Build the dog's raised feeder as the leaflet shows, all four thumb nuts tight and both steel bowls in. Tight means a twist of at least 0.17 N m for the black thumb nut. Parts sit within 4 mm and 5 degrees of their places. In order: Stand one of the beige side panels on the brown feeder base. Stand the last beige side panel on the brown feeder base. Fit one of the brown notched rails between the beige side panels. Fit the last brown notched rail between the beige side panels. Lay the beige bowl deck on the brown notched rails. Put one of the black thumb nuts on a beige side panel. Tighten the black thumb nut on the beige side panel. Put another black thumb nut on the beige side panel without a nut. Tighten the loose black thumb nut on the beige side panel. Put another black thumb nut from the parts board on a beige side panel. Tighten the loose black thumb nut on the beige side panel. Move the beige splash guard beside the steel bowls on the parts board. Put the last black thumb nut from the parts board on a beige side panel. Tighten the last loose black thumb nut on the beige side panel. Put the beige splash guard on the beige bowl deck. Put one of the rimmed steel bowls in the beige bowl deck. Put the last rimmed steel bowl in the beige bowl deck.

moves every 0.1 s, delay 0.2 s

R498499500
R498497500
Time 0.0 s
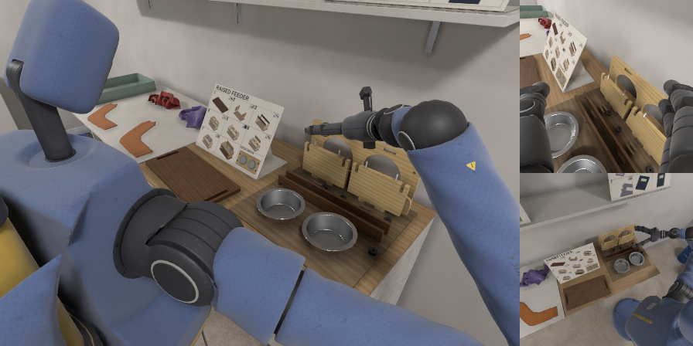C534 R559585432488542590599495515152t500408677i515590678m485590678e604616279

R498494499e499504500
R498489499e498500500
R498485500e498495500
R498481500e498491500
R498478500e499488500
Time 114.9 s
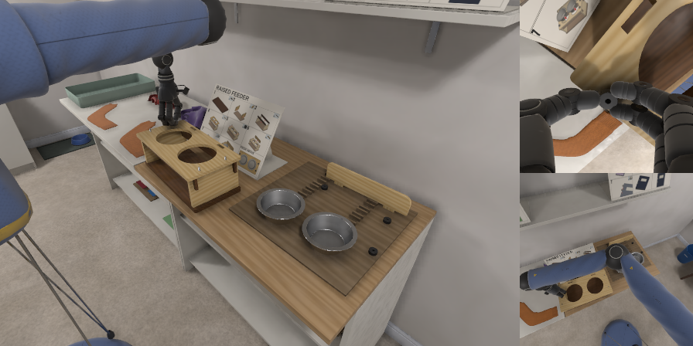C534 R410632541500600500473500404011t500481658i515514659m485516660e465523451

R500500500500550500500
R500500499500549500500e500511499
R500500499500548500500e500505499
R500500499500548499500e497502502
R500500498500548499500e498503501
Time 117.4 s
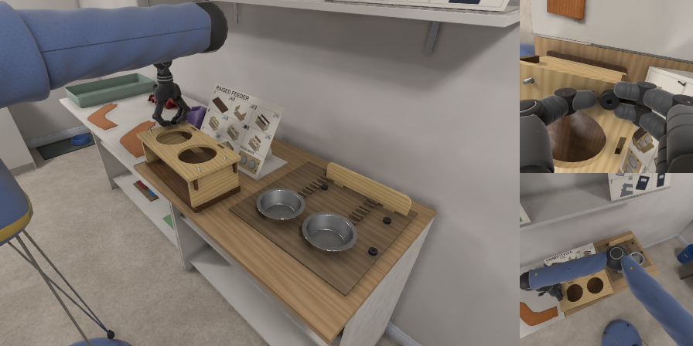C534 R409632540500600500565500576022t500476658i515520659m485521660e466527450

R500498498500452500500m500499500e497474502
R500499499500449500500m500499500
R500497500500449500500i500499500
R501499499500449500500e495484502
R502499500500449500500
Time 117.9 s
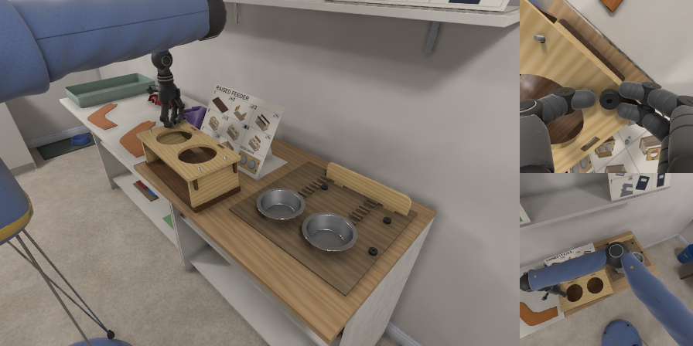C534 R410632540500600500508500600027t500475659i515524660m485524660e465518451

R501499500500448500500
R500498501500449500500e492483503
R500498501500449500500
R499498501500449500500
R499499501500448500500e486480505
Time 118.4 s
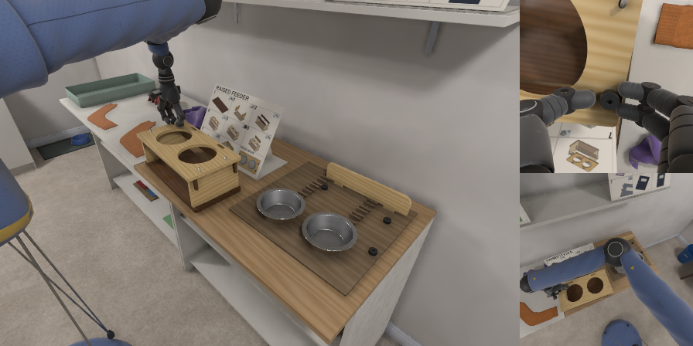C534 R411632540500600500424500565026t500475659i515524660m485524660e462508451

R499499502500447500500
R499498502500447500500
R498498501500447500500
R498498501500446500500e481479505
R498498501500445500500
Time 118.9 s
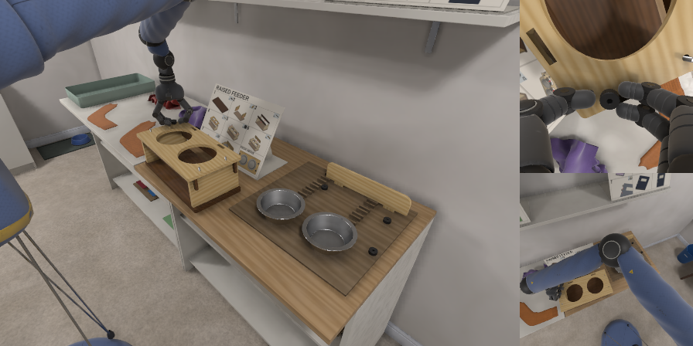C534 R411632541500600500403500475026t500475659i515524660m485524660e456497453

R497498500500444500500
R497499500500443500500e478481505
R497498501500443500500
R497498500500444500500
R496499499500444500500e473481504
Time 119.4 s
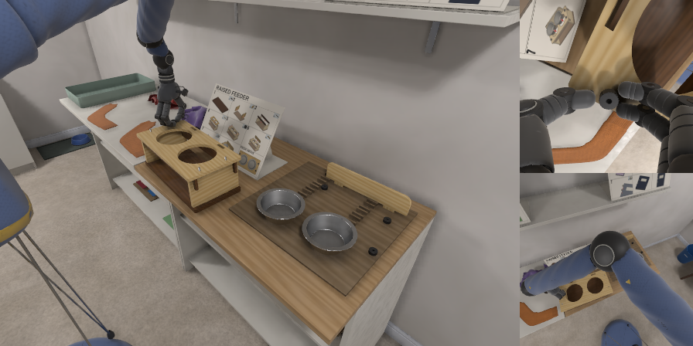C534 R410632541500600500471500404026t500475659i515524660m485524660e446485455

R497499498500443500500e471481504
R497498498500445500500
R498498499500449501500
R499498498500451501500e485493502
R499499497500451500500e494498501
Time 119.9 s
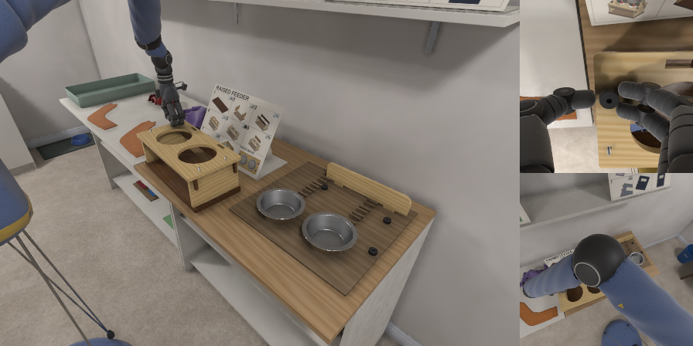C534 R409632541501600500567499426026t500475659i515524660m485524660e432473456

R499499498500451500500e500502501
R499499498500451500500e502504501
R499499498500451500500i500499500m500499500e502503500
R499498498500460500500t500505500i500495500m500495500e504504500
R499498499500475500500e508508501
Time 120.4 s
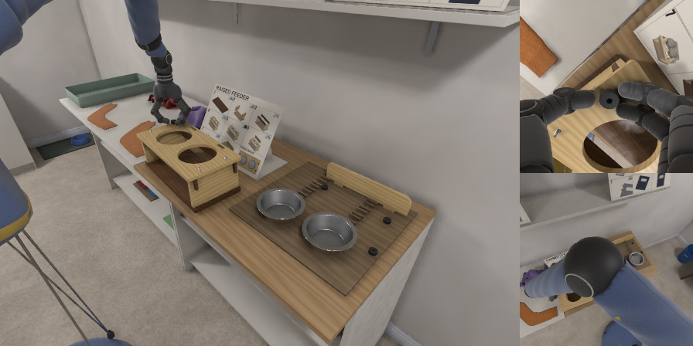C534 R409632541501600500600499507026t500475659i515524660m485524660e428470456

R499499499500488500500i500495500m500495500
Rt500503500i500495500m500495500
Rt500503500i500500499m500495500
Rt500503500i500501500m500501500
Rt500500499i500498499m500499499
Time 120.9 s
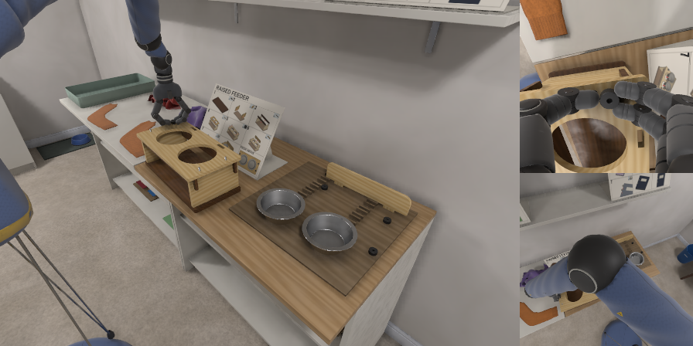C534 R409632540500600500588500548016t500480659i515519661m485519660e429471456

R499499500500514500500t500501498i500495498m500497498e515514501
R499499501500535500500t500502498i500494498m500495498
R500499501500550500500
R499499501500555500500t500503498m500495498
R498499501500556500500t500504498
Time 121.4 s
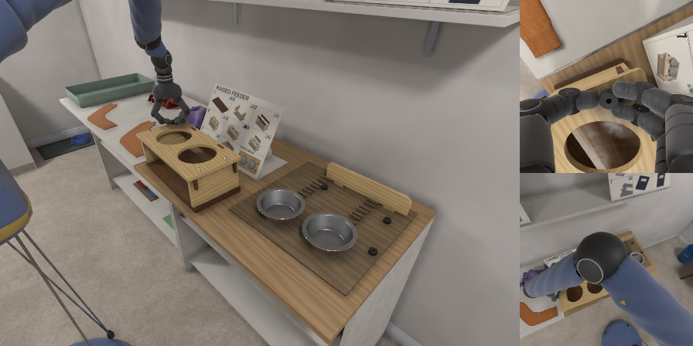C534 R409632541500600500599500516014t500481658i515516660m485518660e435474456

R499499501500557499500
R500499501500557499500t500505498i500496499m500494498
R499499501500556499500
R500499501500556500500
R500499501500554500500e514526499
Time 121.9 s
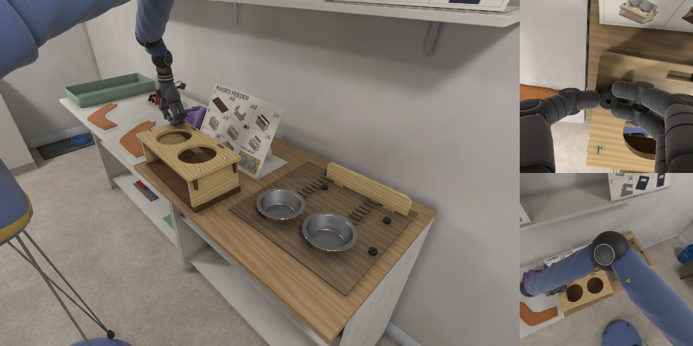C534 R409632541500600500564500423013t500481658i515516660m485517660e448487454

R501499500500554499500
R500499500500554499500
R500499500500554500500
R500499499500554500500e508524500
R500499499500554500500
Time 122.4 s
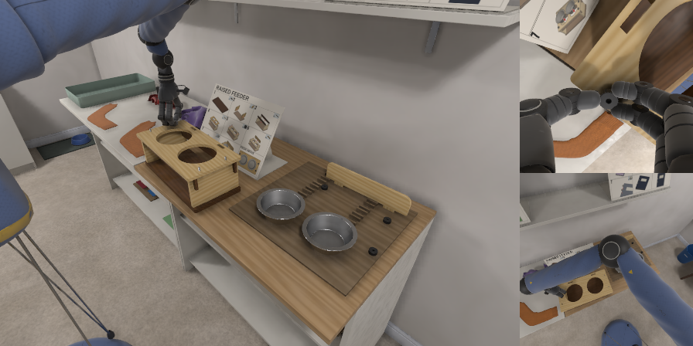C534 R410632541500600500470500405012t500481658i515516660m485517660e457500453

R500499499500552499500
R500499499500551499500
R499499499500552500500e505520499
R499499499500552500500
R499499498500551500500
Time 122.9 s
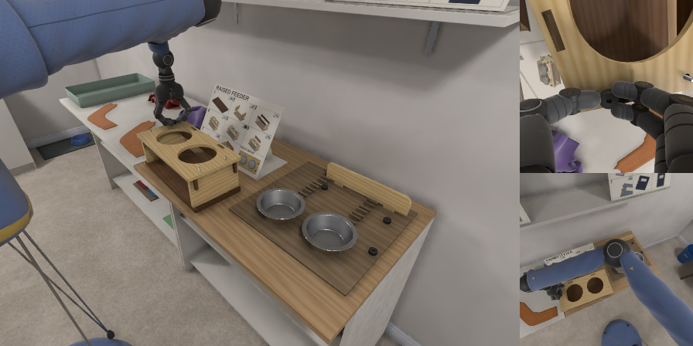C534 R411632541500600500405500470012t500482658i515516660m485517660e462511451

R499499498500551500500
R499499498500551500500
R498499499500551499500
R497499499500551499500
R497499499500550500500e499512500
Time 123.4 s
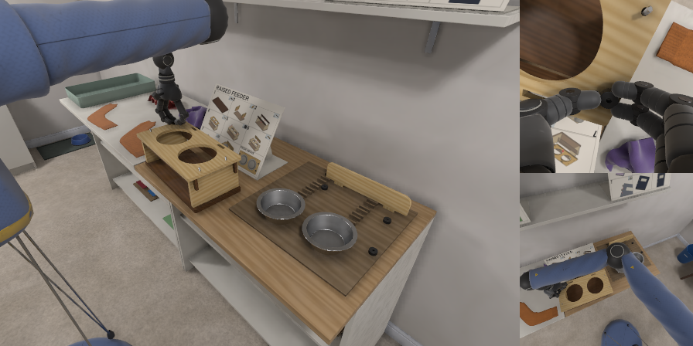C534 R411632540500600500420500560012t500482658i515516660m485517660e466521450

R497499499500550500500
R497498499500549500500
R497499500500549500500e498513500
R497499500500549500500e497506501
R497498500500549500500e496501503
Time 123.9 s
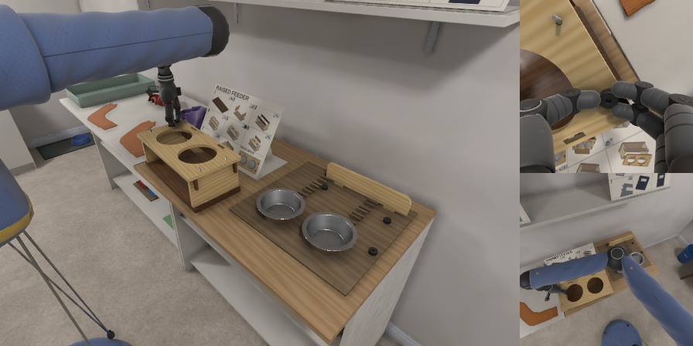C534 R410632540500600500499500600012t500481658i515515660m485517660e466529450

R497499500500541500500t500502499i500498499m500497498e497498502
R497499499500527500500t500500499i500499500m500499500e497491503
R498498499500513500500t500498500i500502500m500501500
R498498500501505500500t500497500i500503500m500503500e499494501
R498499499t500496500i500504500m500504500
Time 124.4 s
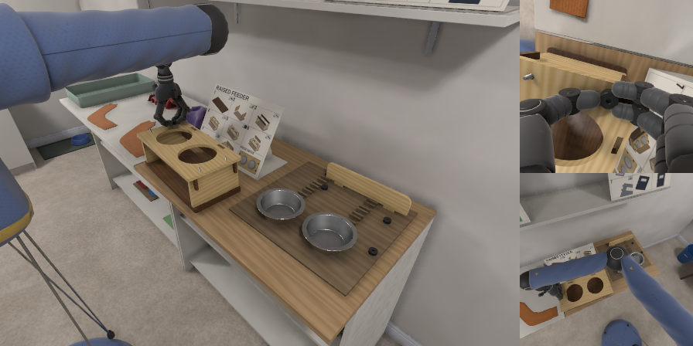C534 R409632540500600500563500578014t500481658i515516660m485518661e466528450

Rt500495500i500507500m500506500
Rt500497500i500507499
Rm500502499
Ri500502500
R498499500
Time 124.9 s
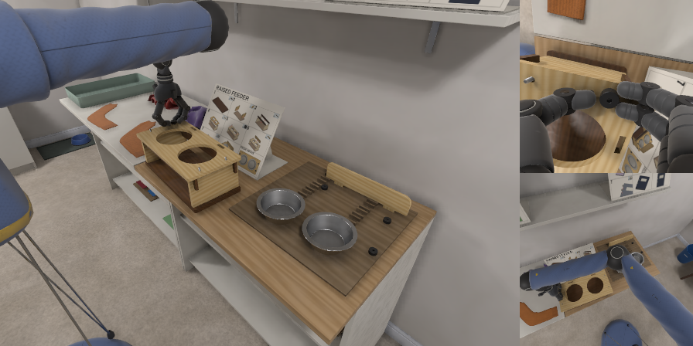C534 R409632540500600500564500576026t500475658i515523660m485524661e466526450

Ri500499500
Ri500499500
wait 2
R499499499499479499500
R499499499499458499500e495479504
R499499499500449500500
R501498499500449500500
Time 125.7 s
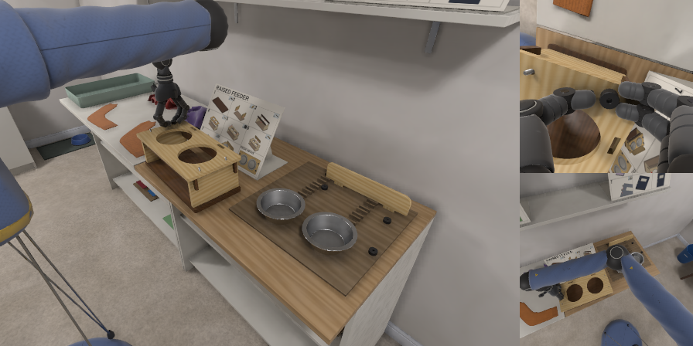C534 R409632540500600500548500588026t500475658i515524660m485523660e466525450

R502498500500449500500e496485502
R501499500500448500500
R500499500500449500500e493482503
R500499500500449500500
R500498501499449500500
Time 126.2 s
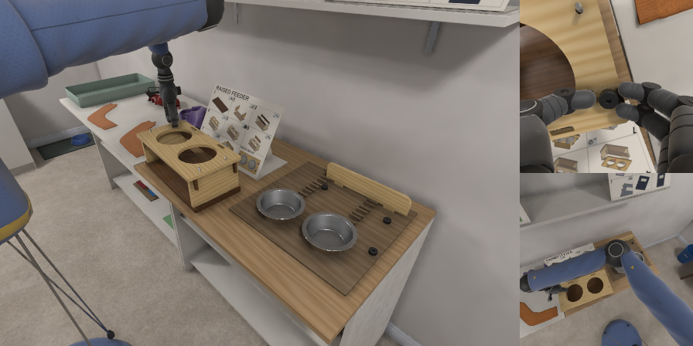C534 R410632540500600500457500590026t500475658i515524660m485523660e464514451

R500498501499449500500e489482504
R499499501500448500500
R499498501500448500500e488479503
R499499501500447500500
R499498502500446500500
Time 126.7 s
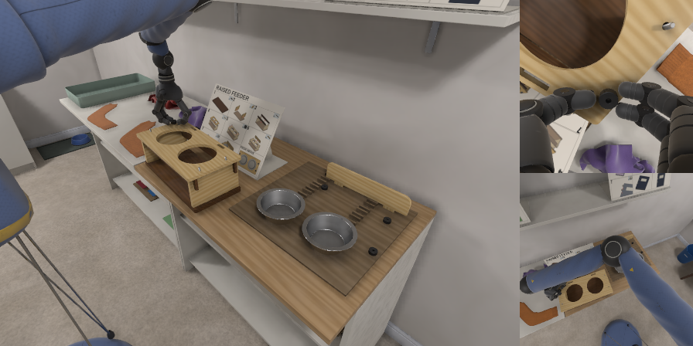C534 R410632540500600500402500518026t500475658i515524660m485523660e460503452

R498498502500446500500e483481505
R498499501500445500500
R497499500500445500500e479478505
R497499500500444500500
R497498501500444500500
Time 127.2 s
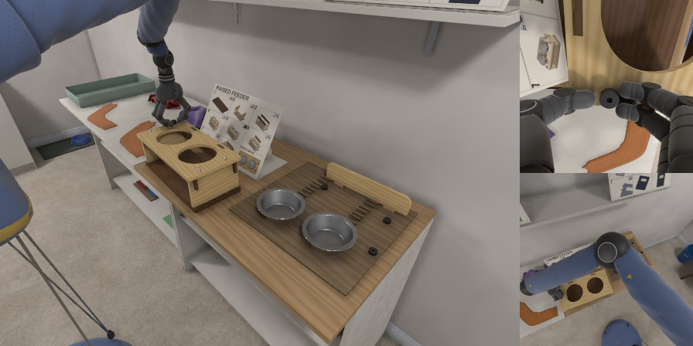C534 R410632541500600500432500427026t500475658i515524660m485523660e452491454

R497498500500444500500e477481504
R497498500500444500500
R497498499500443500500
R497499498500444501500e474483503
R498498498500447501500
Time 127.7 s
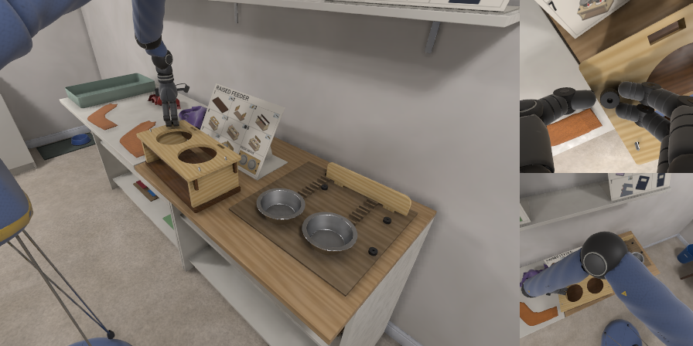C534 R409632542501600500528499404026t500475658i515524660m485523660e439479456

R498498498500449500500
R498498498500451500500e487495502
R499499498500451500500e499502501
R499499498500451501500e503504501
R499499498500451500500e502504501
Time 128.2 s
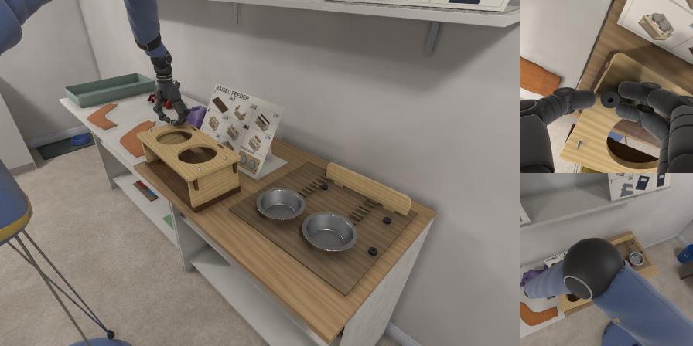C534 R409632541501600500595499468026t500475658i515524660m485523660e427470457

R500499498500453500500t500503500i500497500m500497500e502504501
R499499498500465500500t500505500i500495500m500495500e505506501
R499498499500479500500e508508501
R499499499500491500500t500503500i500495500m500495500
Rt500503500i500495500m500501500
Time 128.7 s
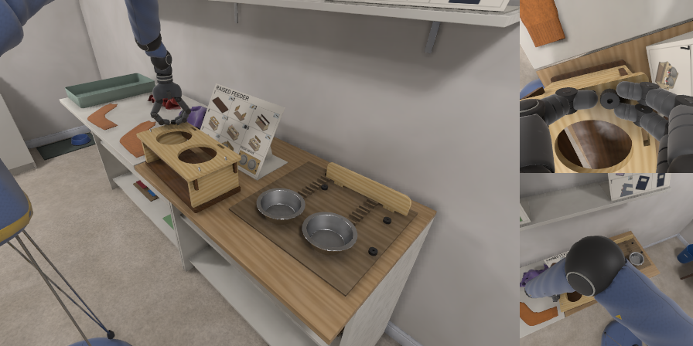C534 R409632540500600500590500543019t500479658i515521660m485520660e428470456

R498499499500500500500i500501500
R498498499t500498500i500499500m500499500
R498499499500502500500t500500499i500498499m500497499e505507501
R499499500500520500500t500502498i500495498m500495498e518517501
R499499501500541500500t500505497i500494497m500494497
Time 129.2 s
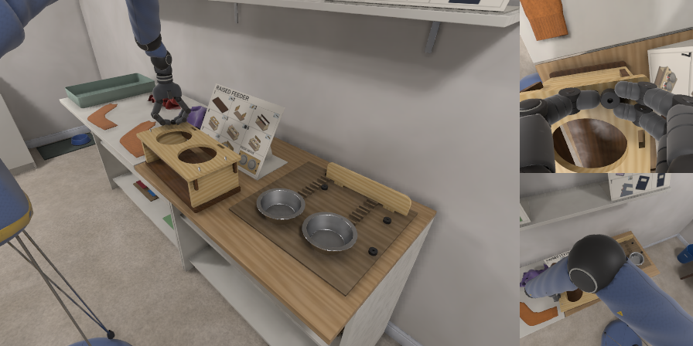C534 R409632540500600500588500547017t500480658i515519660m485520660e430471456

R499499501500553500500m500495498
R498499501500556499500m500494498
R499499501500556499500i500497499
R499499501500557499500t500504499
R499499501500557500500
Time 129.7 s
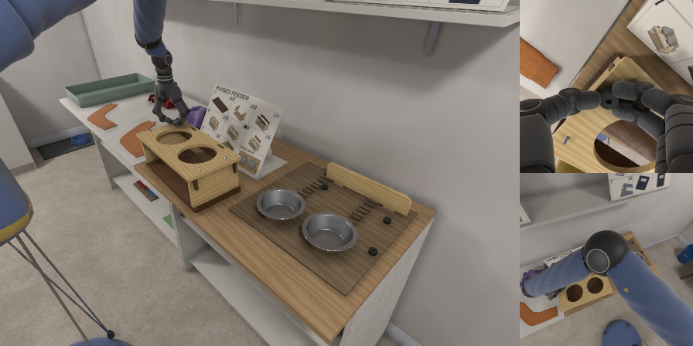C534 R409632541500600500595500470013t500482657i515516659m485518660e441480455

R499499501500556500500i500496499
R500499500500555499500e514526500
R500499500500555499500t500504498
R500499500500554499500
R500499500500554500500
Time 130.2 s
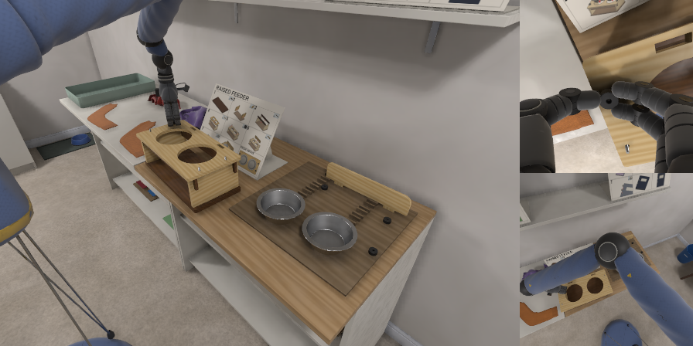C534 R409632541500600500523500403013t500482658i515516660m485518660e453493454

R500499500500554500500e508524500
R501499499500554499500
R500499499500553499500
R500499499500552500500
R500499499500552500500e506522499
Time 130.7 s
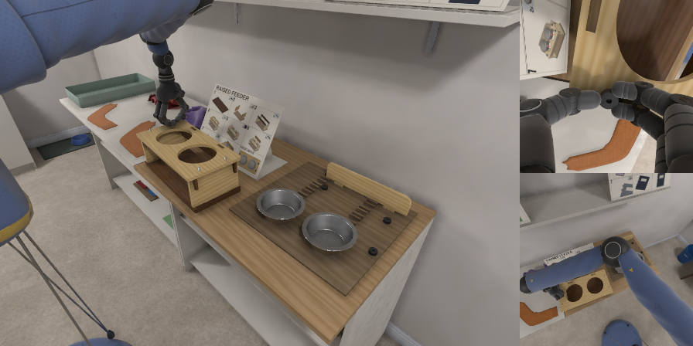C534 R410632541500600500431500427012t500482658i515516660m485518660e460505452

R499499498500552500500
R498499498500551499500
R499499498500551499500
R498499499500551500500
R498499498500551500500e502516500
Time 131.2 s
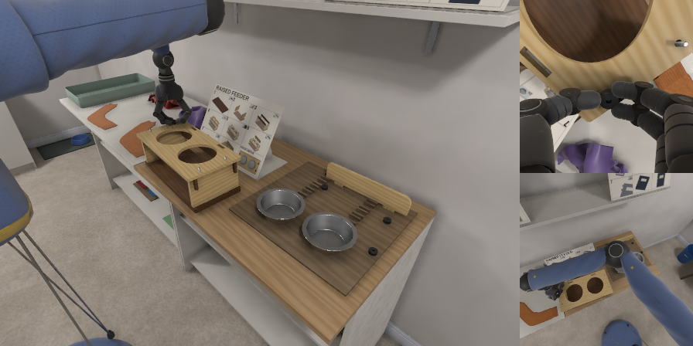C534 R411632540500600500401500513012t500482658i515516660m485518660e464516451

R498499498500551500500
R497499499500551500500
R497499499500550500500
R497499499500549500500e498514502
R497498499500549500500
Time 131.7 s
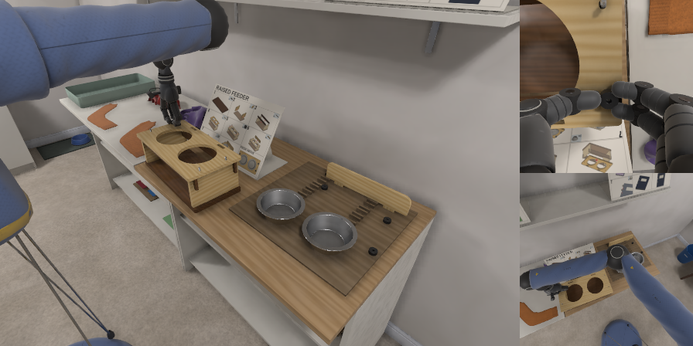C534 R410632540500600500452500588012t500482658i515516660m485518660e466525450

R497499499500549499500e497509501
R497499500500549500500e497505502
R497498500500548500500i500498499e497501502
R497498500500537500500t500502499i500499499m500498499e497497502
R497499500500522499500t500499500i500501500m500501500e498489504
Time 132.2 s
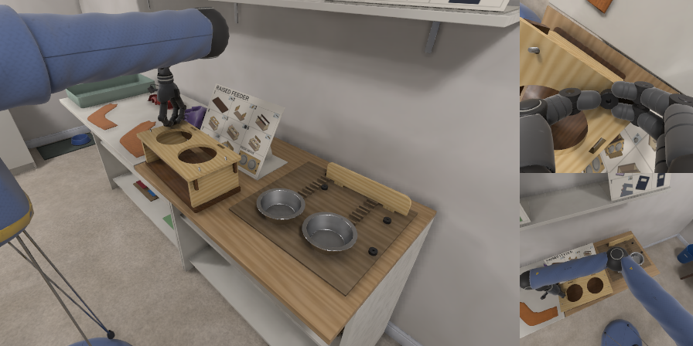C534 R409632540500600500539500592012t500482658i515516660m485518660e466530450

R498499499500510499500t500498500i500502500m500502500
R498498500t500496500i500503500m500503500
Rt500495500i500504500m500503500
Ri500506500m500504500
R499499499t500497501i500506500
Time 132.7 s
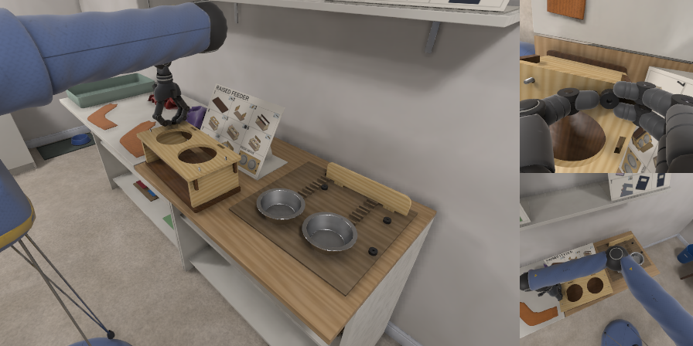C534 R409632540501600499564500577018t500479658i515518660m485521660e465527450

R499499499500485500500i500503500e500491501
R500499499500465500500
R500498499500452500500e498483501
R501499499500449500500m500499500
R501499500500449500500e495482502
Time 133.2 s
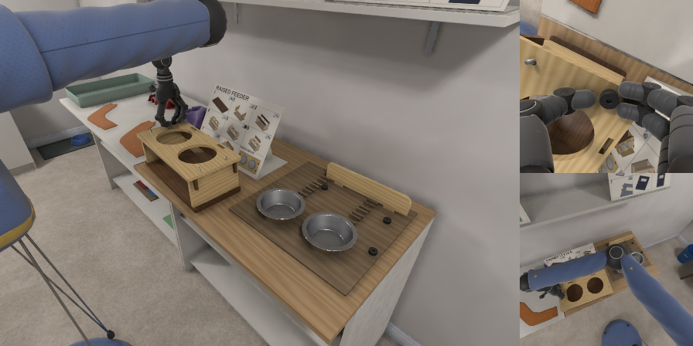C534 R409632540501600500536500593026t500475659i515524660m485524660e465523450

R501499500500449500500
R500498500500449500500
R500498500499448500500e492483503
R500499500499449500500
R500498501500449500500e491482503
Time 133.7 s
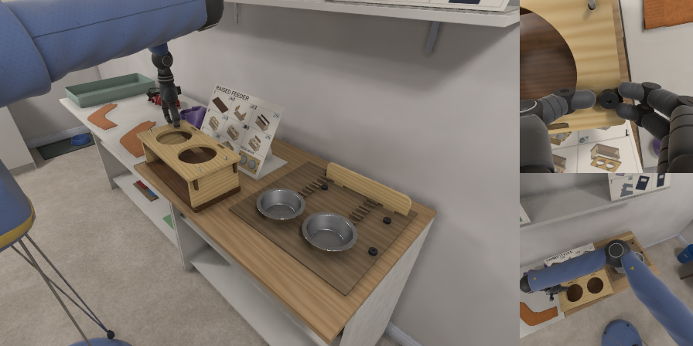C534 R410632540500600500445500584026t500475659i515524660m485523660e464514451

R500499501500449500500
R499498501500448500500e488482504
R499499501500447500500
R499498501500446500500e485479504
R498498501500447500500
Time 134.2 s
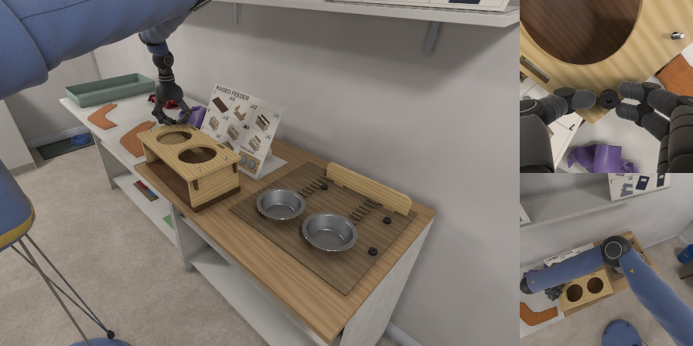C534 R411632540500600500400500504026t500475659i515524660m485523660e459503452

R497498501500446500500
R498499501500445500500e480480505
R497499501500444500500
R497498501500444500500
R497499500500443500500e476481505
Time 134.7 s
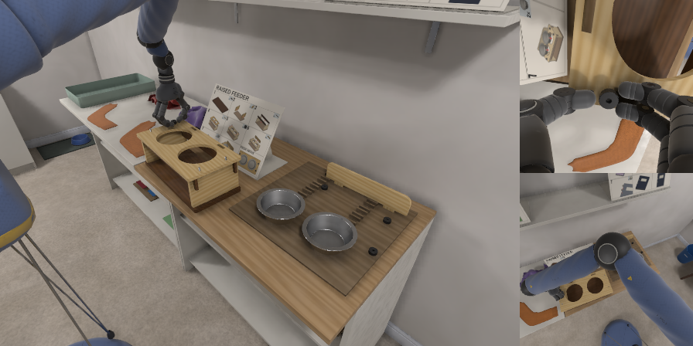C534 R410632541500600500443500418026t500475659i515524660m485523660e451491453

R498498500500444500500
R496498499500444500500
R497498499500444500500
R497498498500445500500e472483503
R498499498500447500500
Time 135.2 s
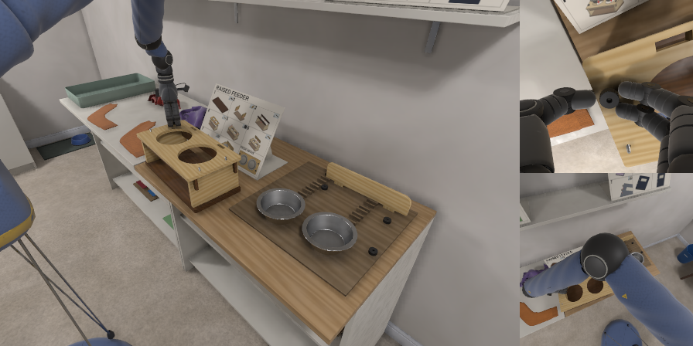C534 R409632541501600500542500409026t500475659i515524660m485523660e438479455

R498499498500449500500e481491502
R499498498500450501500e492498502
R499499498500450501500e500502501
R500499498500451500500e502504501
R499499497500452500500t500502500i500498500m500498500e502504501
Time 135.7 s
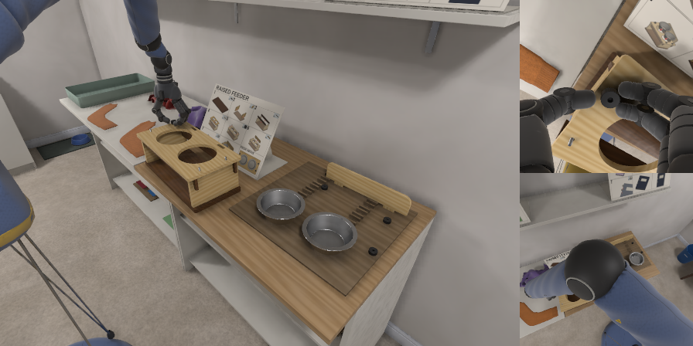C534 R409632541500600500598500482026t500475659i515524660m485523660e427471456

R499498498500462500500t500505500i500495500m500495500e505505501
R499498499500476500500m500495500e508508501
R499499499500489500500t500504500i500495500m500495500
Rt500503500i500495500m500494500
Rt500503500i500501500m500500499
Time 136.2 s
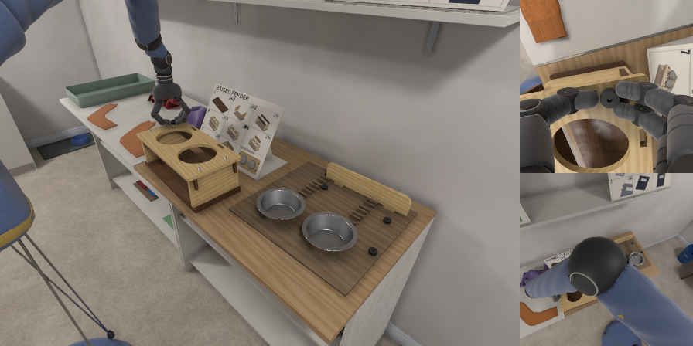C534 R409632540500600500589500546018t500480659i515520660m485519660e429471455

Rt500499499i500499499m500499499
Rt500500498i500498498m500498498e504507502
R499499500500516500500t500502498i500495498m500494498e517515501
R499499501500537500500t500505498i500494498
R499499501500551500500t500504498m500494498
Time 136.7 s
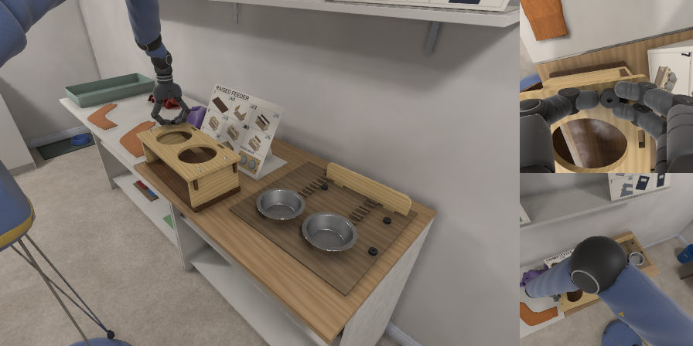C534 R409632540500600500589500545016t500481658i515519660m485518660e430472455

R499499501500556499500t500505498
R499499501500557499500
R499499501500556499500m500495498
R499499501500556500500i500496499
R500499501500557500500
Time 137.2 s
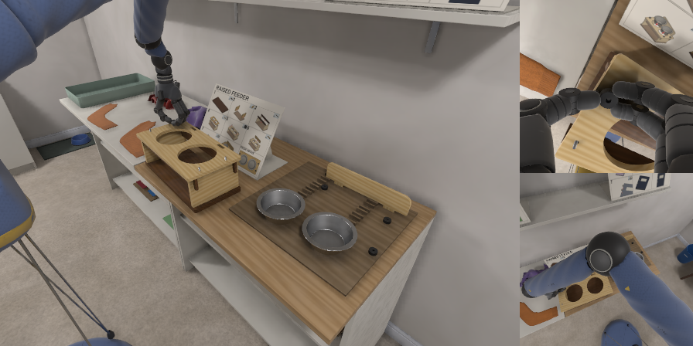C534 R409632541500600500589500454013t500481658i515517659m485517660e443482454

R501499501500556500500
R500499501500554499500e512524500
R500499500500554499500
R500499500500554499500
R501499500500554500500
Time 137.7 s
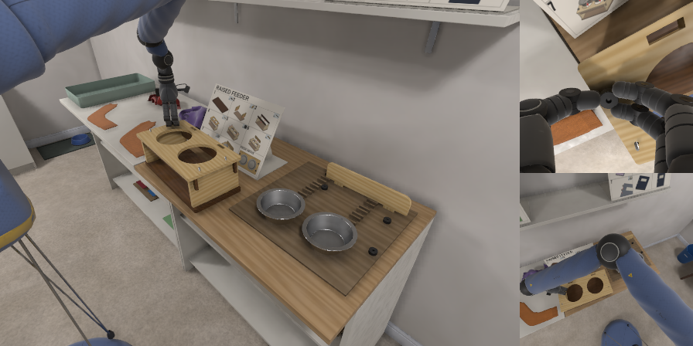C534 R410632541500600500508500400013t500482658i515516660m485517660e454495453

R500499499500553500500
R500499499500553500500e507523500
R500499499500553500500
R499499498500552500500
R499499498500552499500
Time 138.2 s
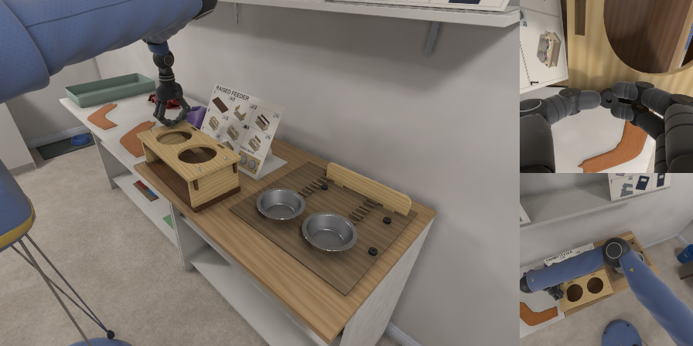C534 R410632541500600500421500438012t500482658i515516660m485517660e461507452

R499499498500551499500e503518500
R499499498500551500500
R498499498500551500500
R498499498500551500500
R498499498500551500500
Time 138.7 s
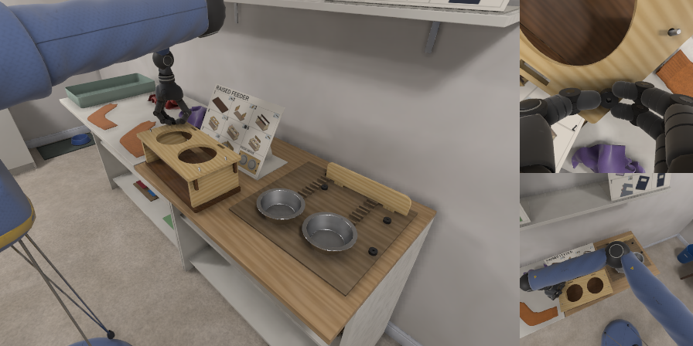C534 R411632540500600500404500528012t500482658i515516660m485517660e465517450

R498499498500551500500
R497499499500550500500e499513501
R497499499500550499500
R496499499500549499500
R496499499500549500500e498512501
